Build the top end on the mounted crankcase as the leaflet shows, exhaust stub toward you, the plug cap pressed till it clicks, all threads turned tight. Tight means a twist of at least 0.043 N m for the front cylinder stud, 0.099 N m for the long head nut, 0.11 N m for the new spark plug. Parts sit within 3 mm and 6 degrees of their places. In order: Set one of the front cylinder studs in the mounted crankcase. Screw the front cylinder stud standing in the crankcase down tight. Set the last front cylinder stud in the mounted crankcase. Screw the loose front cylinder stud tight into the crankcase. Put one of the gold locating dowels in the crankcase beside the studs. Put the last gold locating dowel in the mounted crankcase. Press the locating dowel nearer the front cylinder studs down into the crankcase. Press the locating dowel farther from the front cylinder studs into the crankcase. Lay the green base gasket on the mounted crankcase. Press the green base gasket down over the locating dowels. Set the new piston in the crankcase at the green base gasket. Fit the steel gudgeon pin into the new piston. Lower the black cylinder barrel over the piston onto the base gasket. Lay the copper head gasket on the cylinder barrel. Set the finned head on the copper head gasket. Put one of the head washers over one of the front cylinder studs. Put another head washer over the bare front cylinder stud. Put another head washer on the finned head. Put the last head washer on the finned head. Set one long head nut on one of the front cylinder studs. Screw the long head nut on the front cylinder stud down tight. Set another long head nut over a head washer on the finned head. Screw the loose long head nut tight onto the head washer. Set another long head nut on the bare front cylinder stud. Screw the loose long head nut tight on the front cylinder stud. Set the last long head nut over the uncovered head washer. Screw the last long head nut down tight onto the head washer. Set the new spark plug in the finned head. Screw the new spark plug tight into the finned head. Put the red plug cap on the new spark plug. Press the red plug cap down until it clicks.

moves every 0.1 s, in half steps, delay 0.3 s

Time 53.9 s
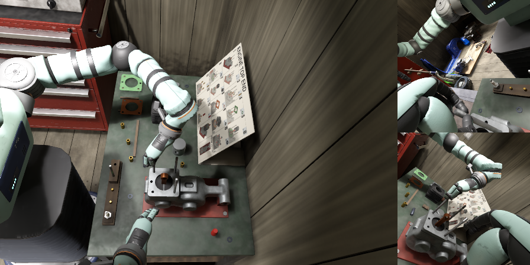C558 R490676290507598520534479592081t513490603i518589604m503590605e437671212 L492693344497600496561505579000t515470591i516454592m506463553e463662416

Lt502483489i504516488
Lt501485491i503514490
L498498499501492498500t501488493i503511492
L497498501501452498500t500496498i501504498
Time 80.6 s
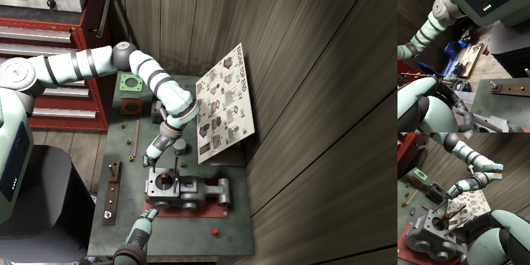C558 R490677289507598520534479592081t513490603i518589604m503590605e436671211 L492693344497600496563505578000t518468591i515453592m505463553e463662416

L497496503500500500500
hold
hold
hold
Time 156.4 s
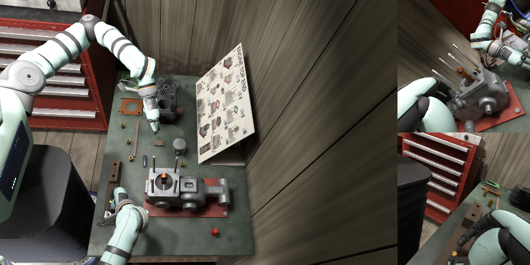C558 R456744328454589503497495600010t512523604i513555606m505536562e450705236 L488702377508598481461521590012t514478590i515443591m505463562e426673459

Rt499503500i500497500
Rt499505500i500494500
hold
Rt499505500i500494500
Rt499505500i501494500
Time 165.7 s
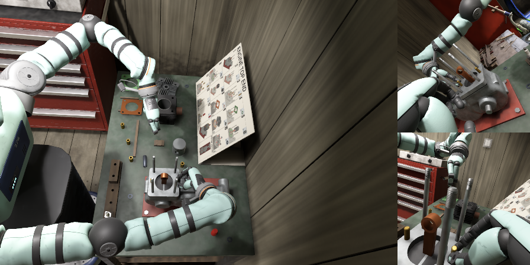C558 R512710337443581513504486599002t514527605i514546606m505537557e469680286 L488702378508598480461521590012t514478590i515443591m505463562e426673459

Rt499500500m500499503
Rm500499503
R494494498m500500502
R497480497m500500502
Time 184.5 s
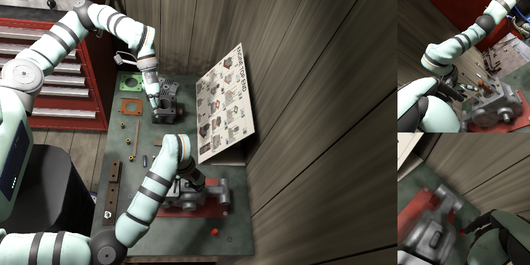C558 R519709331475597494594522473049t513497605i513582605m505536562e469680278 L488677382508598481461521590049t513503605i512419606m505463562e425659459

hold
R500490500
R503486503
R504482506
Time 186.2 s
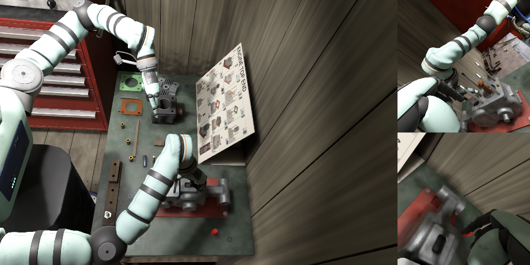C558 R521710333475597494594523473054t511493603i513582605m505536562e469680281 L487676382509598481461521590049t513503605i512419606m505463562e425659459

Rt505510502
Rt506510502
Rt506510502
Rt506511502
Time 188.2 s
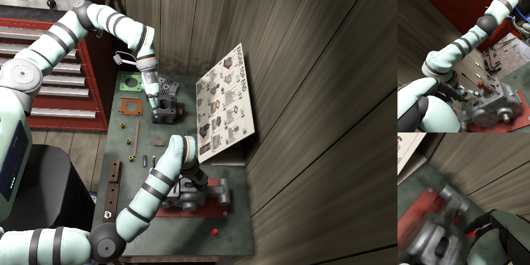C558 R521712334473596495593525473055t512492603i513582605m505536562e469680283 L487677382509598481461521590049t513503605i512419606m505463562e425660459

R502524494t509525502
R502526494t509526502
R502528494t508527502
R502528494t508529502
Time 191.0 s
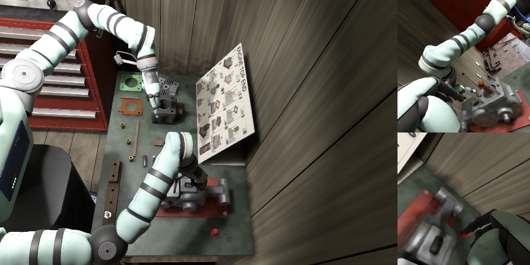C558 R521708333475597494594522473049t513497605i513581605m505536562e469678281 L488676382508598481461521590049t513503605i512419606m505463562e425659459

R494396498501496498500 L458556576503472503500t500490487i500509489
R485390485502492496500e501428487 L454562587502468505500t500490491i501509495
R471398461502484496500e499424447 L452564586504466506500t501491497i501508499
R454426434503474493500 L453562582506468507500t500495499i500505500
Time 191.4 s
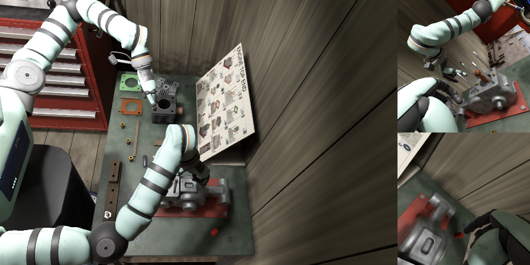C558 R521692334476597494594522474050t513497605i513582605m505536562e470668282 L482685394509598483447519583032t513492594i513432592m505463562e408654464

R440464413504464491500 L455562585504468506500t500496499i500503500
R438488408505452489500 L456564588504466506500
R441498415509442489500e476576389 L455564589507466505500t500498500e455482487
R446500429512436488500e470598413 L452564590505466504500t500498500e460502496
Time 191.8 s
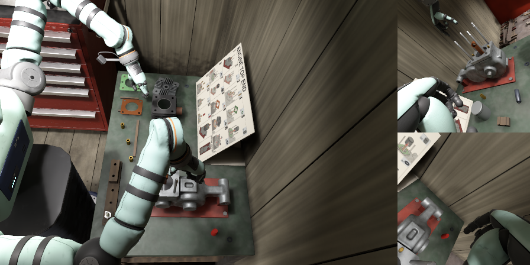C558 R512676321484598492598516493050t513497605i513582605m505536562e469658262 L472700414509599487427515567021t513484591i514439591m505463562e387636460

R454500441514434487500e469604436 L452564590504466506500i500505499e465510500
R462498447516432487500e466602457 L453564589506468507500i500500501e475512502
R466500448516432489500e467596475 L454564587506468507500i500499500e481516505
R468500447516434487500e467586486 L456564588504466506500
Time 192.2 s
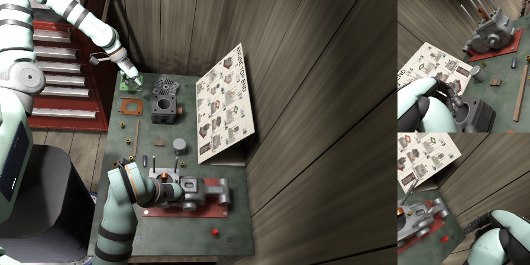C558 R501676306498600496592504539050t513497605i513582605m505536562e462677242 L462715434508599492411511545017t513482590i514440591m505463562e377635458

R469502450516434487500e469574491 L455564589504466506500i500499500
R470502454516438489500e475554493 L455564589506468507500
R474502460513444490500e481540494 L456564588504468506500e491536511
R482500471509460493500 L462556577505472504500e493538512
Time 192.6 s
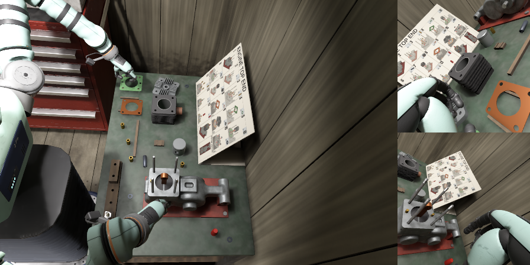C558 R494676295506599510560488579050t513497605i513582605m505536562e455695238 L452730453505600496402506521017t513481590i514440591m505463562e373639459

R491500485505482498500 L471544562505478504500
L481528540503486503500
L493510517502494501500
R499498497500500500500
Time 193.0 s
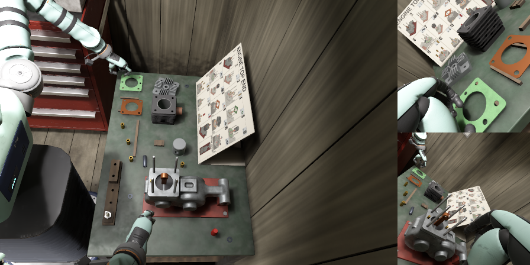C558 R490676290508598520534479592050t513497605i513582605m505536562e452700237 L443742470502600499400502500017t513481590i514440591m505463562e370646461

hold
hold
hold
hold
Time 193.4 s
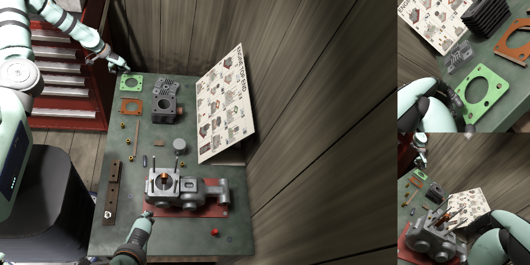C558 R490676290507598520534479592050t513497605i513582605m505536562e452700237 L443744473502600500400502497017t513481590i514440591m505463562e370647461

hold
hold
R498500499
L498496499
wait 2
L507500483
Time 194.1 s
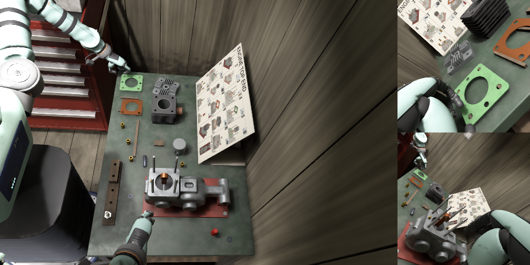C558 R490677290507598520534479592050t513497605i513582605m505536562e452701237 L443744473502600500400502498017t513481590i514440591m505463562e370647461

L516506468
L516516468
L510526476
L505526489
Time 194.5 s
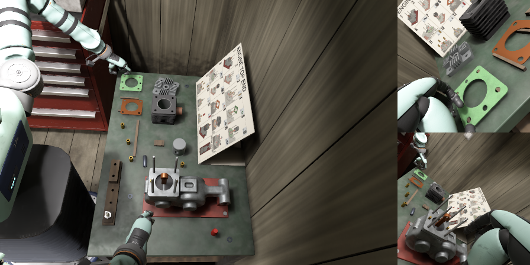C558 R490677290507598520534479592050t513497605i513582605m505536562e452701237 L444745470502600500400502497017t513481590i514440591m505463562e374646462

L502520496
L498510499
hold
hold
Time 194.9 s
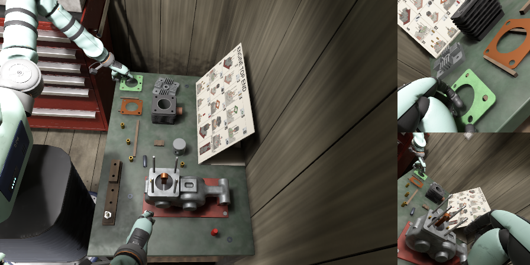C558 R490677290507598520534479592050t513497605i513582605m505536562e452701237 L446751467502600500400502497017t513481590i514440591m505463562e378649464

Lt501498500i500503500
Lt501495500i500505500
hold
Li501505500
Li500505500
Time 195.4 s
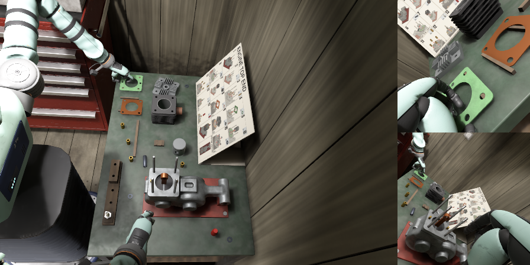C558 R490677290507598520534479592050t513497605i513582605m505536562e452701237 L446751467502600500400502498016t514481590i514441592m505463562e379649464

Lt500499500i500505500
Lt500498500i500505500
Lt500497500
Lt500499500i500502499
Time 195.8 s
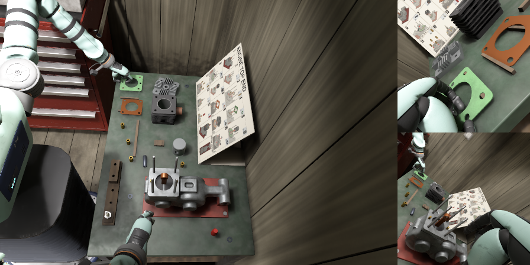C558 R490677290507598520534479592050t513497605i513582605m505536562e452701237 L446751467502600500400502498009t514476590i515447592m505463562e379649464

Lt501498499i501503498m500500498
Lm500500497
Lt501496498i501505498
Lm500500497
Lt500497499
hold
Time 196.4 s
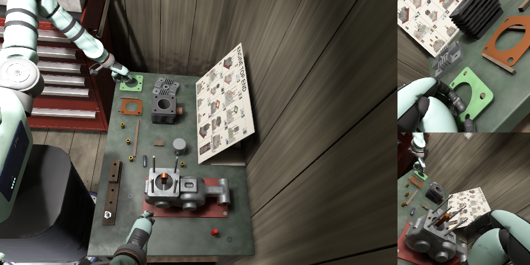C558 R490677290507598520534479592050t513497605i513582605m505536562e452701237 L446751467502600500400502498007t515475590i515449592m505463560e378649464

Lm500500499
L499492497
L499484497
L496480498
L498480499
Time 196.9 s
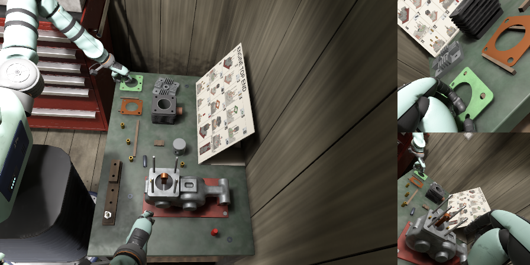C558 R490677290507598520534479592050t513497605i513582605m505536562e452701237 L446751467502600500400502498006t515475590i515449592m505463557e378649464

L498486499
hold
hold
L498468499
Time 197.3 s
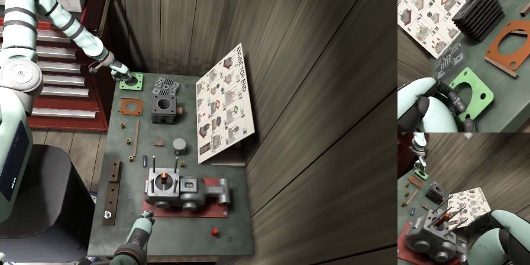C558 R490677290507598520534479592050t513497605i513582605m505536562e452701237 L446748466502600500400502497006t515475590i515449592m505463557e378646463

L498436499
L496418498
L497410497
L499406497e465456465
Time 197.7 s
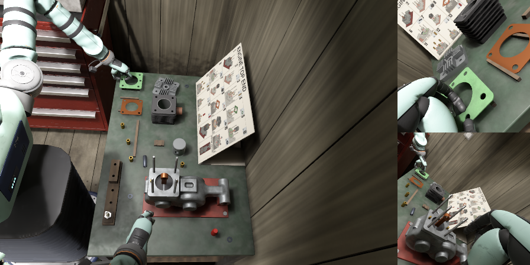C558 R490677290507598520534479592050t513497605i513582605m505536562e452701237 L446743467502600500400502498006t515475590i515449592m505463557e376641460

L501406498
L498408499
L498408499e460482472
L498408499e458496477
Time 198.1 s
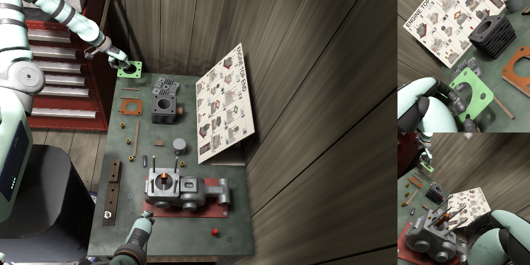C558 R490677290507598520534479592050t513497605i513582605m505536562e452701237 L446724466502600500400502498006t515475590i515449592m505463557e368630452

L498412499e456512485
L499428497e452550505
L499444497e452600529
L501452503e468616538
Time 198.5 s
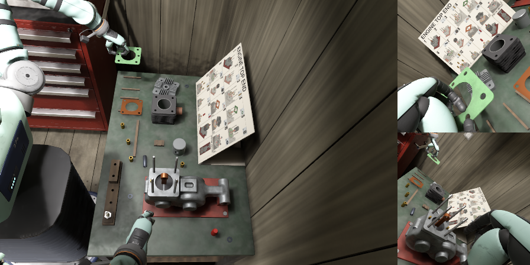C558 R490677290507598520534479592050t513497605i513582605m505536562e452701237 L446704466502600500400502497006t515475590i515449592m505463557e358629447

L501452503e493592532
L499434497e505550519
L498416490e511508509
L502408481e517484505
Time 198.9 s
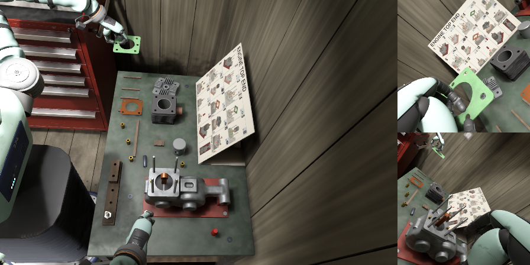C558 R490677290507598520534479592050t513497605i513582605m505536562e452701237 L447692467502600500400502497006t515475590i515449592m505463557e351650453

L506410472e522476505
L510420461e525474507
L516428448e529474508
L520442434e533476510
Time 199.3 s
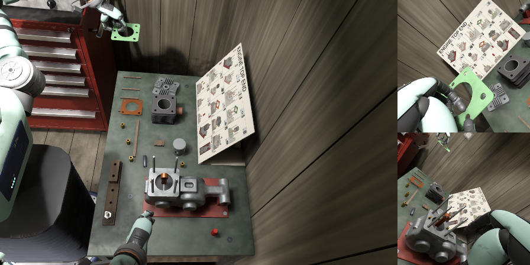C558 R490677290507598520534479592050t513497605i513582605m505536562e452701237 L447674464502600500400502497006t515475590i515449592m505463557e354649454

L524458425
L527472418
L526482415
L526490415
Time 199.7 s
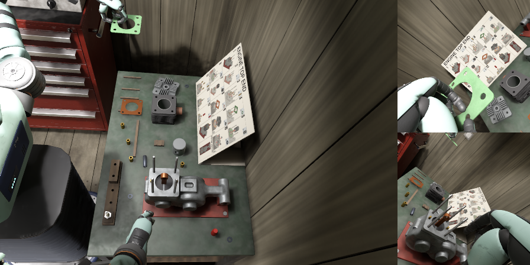C558 R490677290507598520534479592050t513497605i513582605m505536562e452701237 L451660452502600500400502497006t515475590i515449592m505463557e360644456

L526496415e560490517
L527498413e574496521
L528498414
L528498414
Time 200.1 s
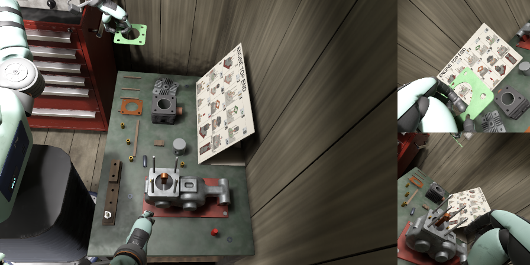C558 R490677290507598520534479592050t513497605i513582605m505536562e452701237 L458658434501600501400502497006t515475590i515449592m505463557e371640459

L527496413
L527498413
L526498415
L526498415
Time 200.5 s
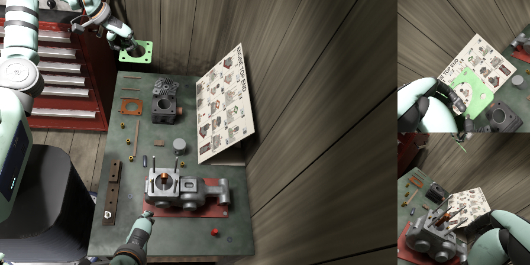C558 R490677290507598520534479592050t513497605i513582605m505536562e452701237 L464658415502600501400502497006t515475590i515449592m505463557e392641462

L527498413
L527500413
L525506413
L524512414
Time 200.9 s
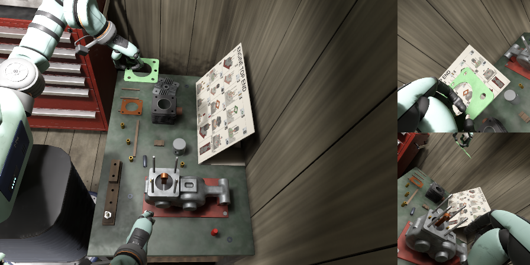C558 R490677290507598519534479592050t513497605i513582605m505536562e452701237 L471658396502600500400502497006t515475590i515449592m505463557e421643457

L525516417
L526520420
L525526422
L525530422
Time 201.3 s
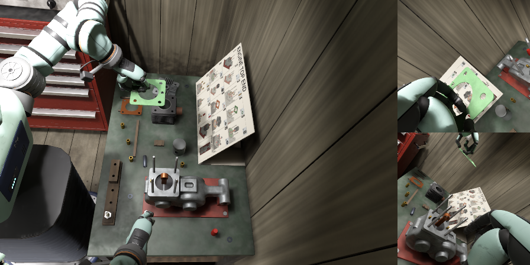C558 R490677290507598520534479592050t513497605i513582605m505536562e452701237 L477660377502600501400502497006t515475590i515449592m505463557e439640444

L524534423e556520435
L524538425e553524433
L523542427e546528435
L522540429e541532435
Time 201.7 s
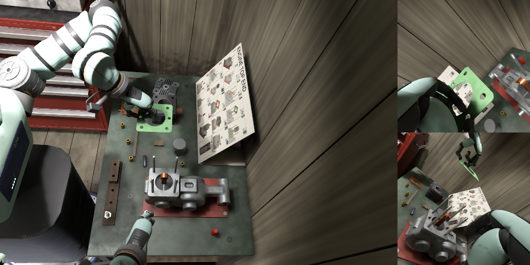C558 R490677290507598520534479592050t513497605i513582605m505536562e452701237 L483667360502600501400502497006t515475590i515449592m505463557e452641429

L521542431
L517546446
L512544466
L506528487
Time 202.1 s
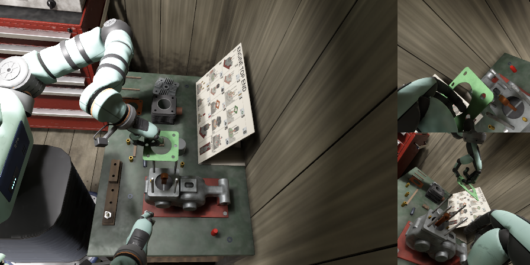C558 R490677289507598520534479592050t513497605i513582605m505536562e452701237 L489676343502600501400502497006t515475590i515449592m505463557e460646414

hold
L497498503
hold
hold
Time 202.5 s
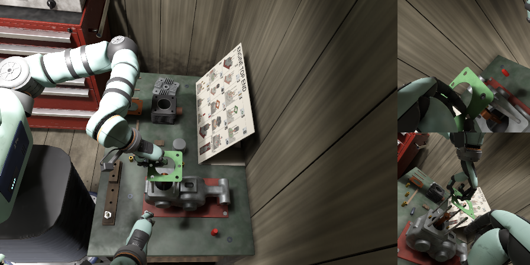C558 R490677289507598520534479592050t513497605i513582605m505536562e452701237 L491684336502600501400502497006t515475590i515449592m505463557e463650410

hold
hold
hold
L496496505
hold
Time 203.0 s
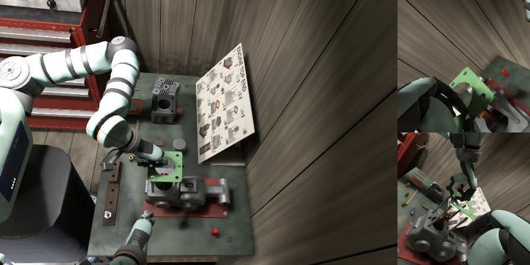C558 R490677289507598520534479592050t513497605i513582605m505536562e452701237 L491684336502600500400502497006t515475590i515449592m505463557e463650410

hold
hold
L499508502499498502500
L497518501497498501500
L497518501497498501500
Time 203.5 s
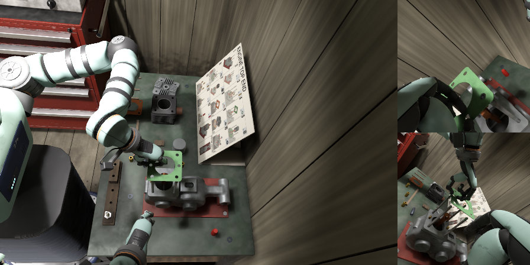C558 R490677289507598520534479592050t513497605i513582605m505536562e452701237 L491684337502600500400502497006t515475590i515449592m505463557e463650410

L497512501
L497510501
L497508501
hold
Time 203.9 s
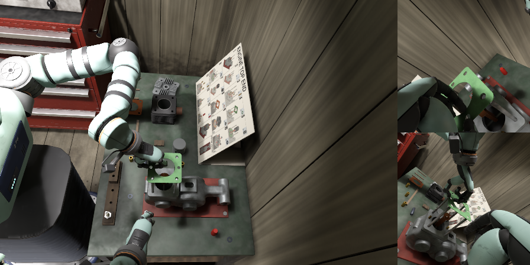C558 R490677289507598520534479592050t513497605i513582605m505536562e452701237 L491688337501600499400501496006t515475590i515449592m505463557e463652411

L497500503
hold
hold
R508518523513498495500t500502500i500496500 L497512501
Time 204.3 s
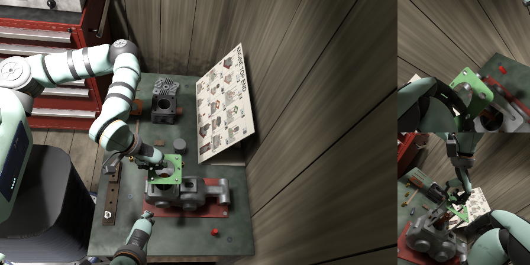C558 R490677289507598520534479592050t513497605i513582605m505536562e452701237 L491690337501600499400501496006t515475590i515449592m505463557e463653411

R519540547528496490500t500508500i500490500 L499528502e506534501
R528560567540494487500t500511500i500487500 L499534502
R531572579548494484500t500510500i500487500 L499532502
R529574584548494484500t500510499i500487500e439594637 L497530501
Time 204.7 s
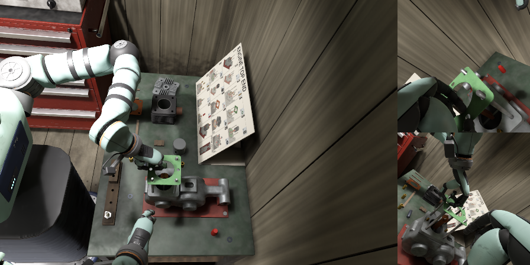C558 R492681294510595530532468589045t513499605i513578605m505536562e451710245 L491693336501600499400501496006t515475590i515449592m505463557e464656411

R525568583546496485500t500509500i500488500e434566591 L495528502
R518544569532498488500t500509500i500490500e453540549 L496516500
R508520558517500492500t500510500i500495500e479518519
R502506546t500509500i500497500e493506501
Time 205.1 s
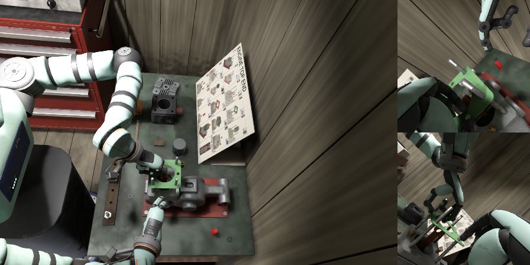C558 R500697313517576562522435573025t513511604i513562605m505536562e440731272 L491700337501600499400501496006t515475591i515449592m505463557e465662411

R499500539t500502499i500495499m500500499e500500496
R497492532t500501500i500499500m500501500e504496495
R496490524t500501500e506496496
Rt500505499i500497499m500500499
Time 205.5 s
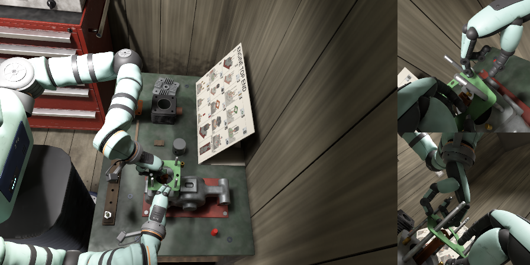C558 R501700324520571568520429568013t513521605i513556605m505536562e437733274 L491701337501600499400501496006t515475591i515449592m505463557e465662411

R498496504t500502500i500501500m500500501
Rt500502500i500498500m500499500
Rt500505499i500496499m500500498
Ri501494499m500500497
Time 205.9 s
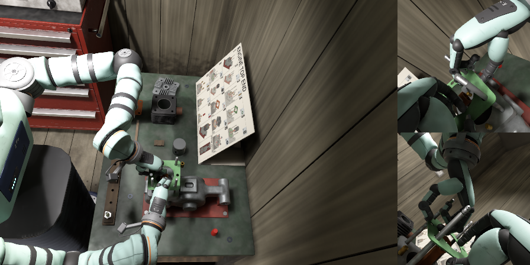C558 R501699328520571568520429568010t513522604i513553605m505537562e437733274 L491701337501600499400501496006t515475591i515449592m505463557e465662411

Rt500501500i500502500m500500501 Lt500496498i500503499
R497496501m500500502
Rt500498501i499505501 L498498499
hold
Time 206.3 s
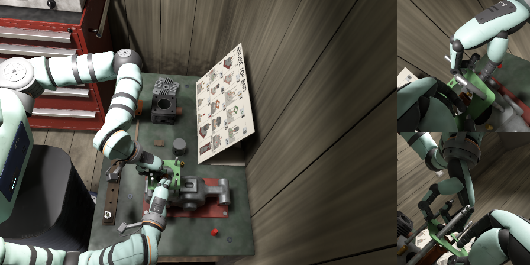C558 R501699328520571568520429568006t513525604i514550604m506537560e437733274 L491701337501600499400501496007t515476591i515449592m505463557e465662411

hold
hold
Lt500498499i500502500
Lt501500500i500501500
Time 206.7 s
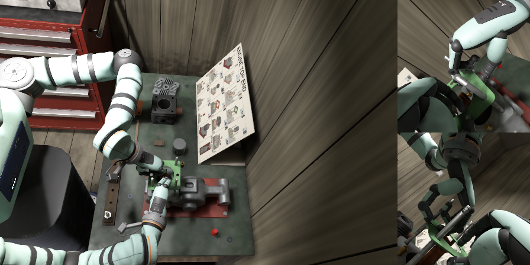C558 R501699328520571568520429568011t512522605i513555605m506537562e437733274 L491701337501600499400501496007t515475591i515449592m505463557e465662411

Lt500501500i500499500
Lt500502500i500498500
Lt500503500i500497500
Lt499504500i499496500
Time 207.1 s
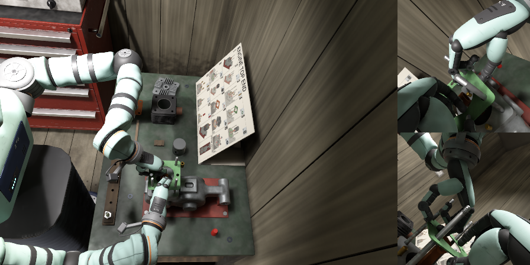C558 R501699328520571568520429568011t512522605i513555605m506537562e437733274 L491701337501600499400501496007t515476591i515449592m505463557e465662411

Lt499505500i499493500m500500503
Lt499502500m500500504
Li500496499m500500504
Lm500500503
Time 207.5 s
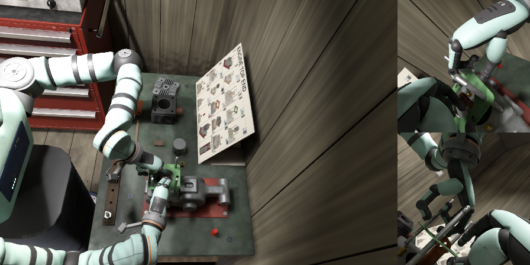C558 R501699328520571568520429568011t512522605i513555605m506537562e437733274 L491701337501600499400501496013t514480591i514445592m505463557e465662411

hold
hold
L497490501
L496476500
L496460498
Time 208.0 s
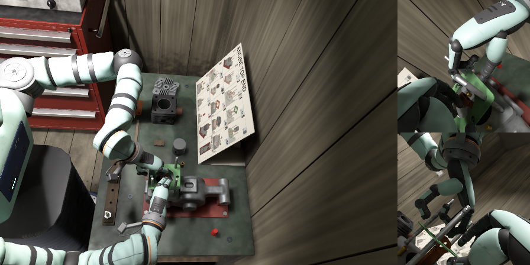C558 R501699328520571568520429568011t512522605i513555605m506537562e437733274 L491701337501600499400501496016t514481591i514441591m505463562e465662411

L498446499
R497502501 L497440501
R497512501e494504493 L497436501e494468498
R497520501e490506487 L497438501
